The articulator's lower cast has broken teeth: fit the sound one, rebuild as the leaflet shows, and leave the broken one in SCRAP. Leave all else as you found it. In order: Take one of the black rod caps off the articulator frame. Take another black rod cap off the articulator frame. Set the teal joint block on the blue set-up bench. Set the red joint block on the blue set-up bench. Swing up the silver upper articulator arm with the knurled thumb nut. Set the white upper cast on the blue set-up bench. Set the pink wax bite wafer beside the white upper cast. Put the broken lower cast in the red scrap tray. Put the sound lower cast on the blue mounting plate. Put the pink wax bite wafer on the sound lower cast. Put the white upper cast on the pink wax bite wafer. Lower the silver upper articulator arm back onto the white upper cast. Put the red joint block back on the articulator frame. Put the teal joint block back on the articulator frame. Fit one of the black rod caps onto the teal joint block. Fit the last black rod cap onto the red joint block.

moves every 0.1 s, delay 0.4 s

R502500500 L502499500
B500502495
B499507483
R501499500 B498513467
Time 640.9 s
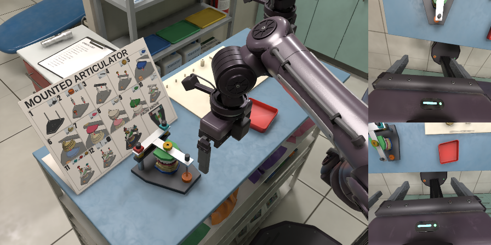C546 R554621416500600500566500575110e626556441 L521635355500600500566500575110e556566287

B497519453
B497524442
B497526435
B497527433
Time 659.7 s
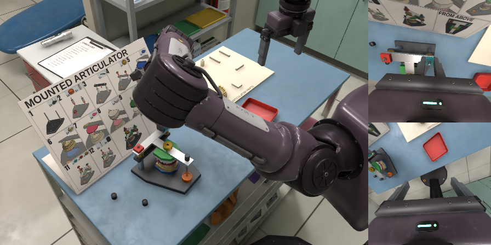C546 R565621425500600500590500544110e642556420 L487672411500600500561500579021e496578340

L501473489
L500482474
L499493460e506496466
L499502451e512494460
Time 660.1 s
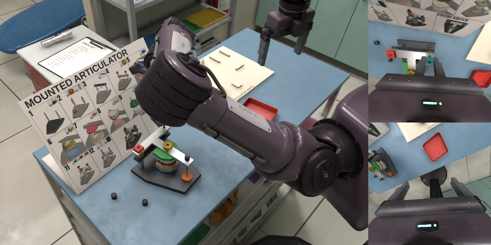C546 R565621425500600500590500544110e642556420 L487664410500600500561500579021e498575338

L500509448e514497459
L500514448e514502460
L500518450499501501500e511509462
L500524452e510512465
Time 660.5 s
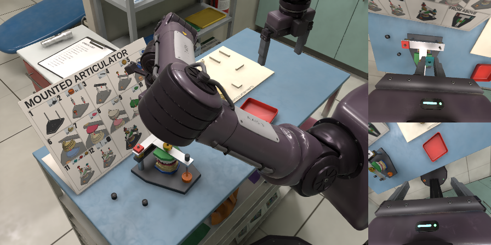C546 R565621424500600500590500544110e641556420 L486660395501600501561499579021e501574322

L500529455e512509471
L500533458e512506478
L500536464e507505485
L500539471500500500500e500506493
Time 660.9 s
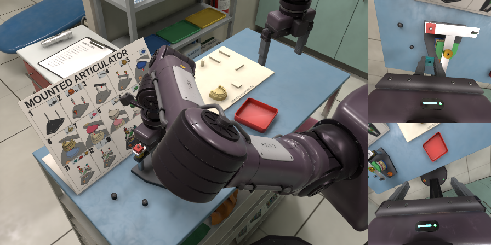C546 R565621425500600500590500544110e642556420 L485668373500600501562499578021e507577303

L501539480
L501534489
L501526495
L502517498
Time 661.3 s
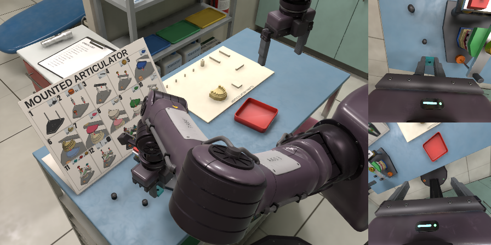C546 R565621424500600500590500544110e642556420 L484687356501600500562500578021e510580296

L501509499
hold
hold
hold
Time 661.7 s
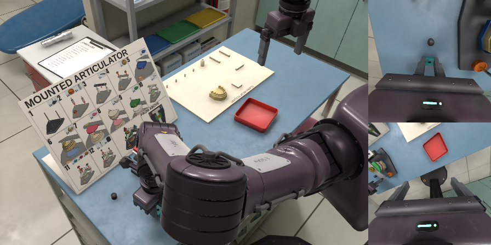C546 R565621425500600500590500544110e642556421 L484698354500600500562500578021e506584297

hold
L501500499500500500519
hold
hold
hold
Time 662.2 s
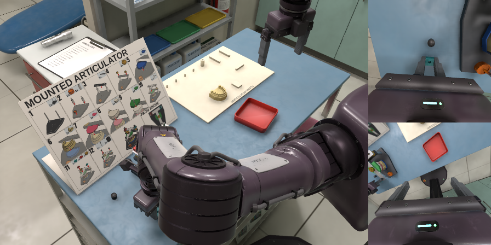C546 R565621425500600500590500544110e641556420 L484698354500600500562500578021e506584297

hold
hold
L502493500
L502482500
L500470503
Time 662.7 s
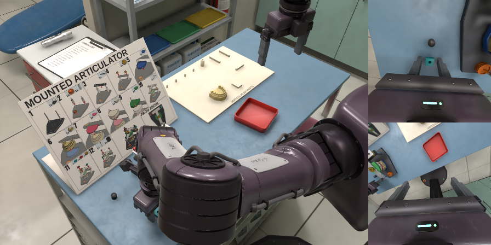C546 R565621425500600500590500544110e641556420 L484699354500600500562500578040e506584297

L497461509
L494458517
L490459525e495495512
L488463532e487496521
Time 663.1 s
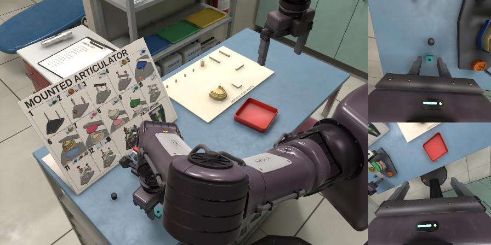C546 R565621425500600500590500544110e642556420 L484691354500600500562500578040e509581296

L486467537e482497528
L484472540500499500500e481496534
L484478540e485493539
L486487537
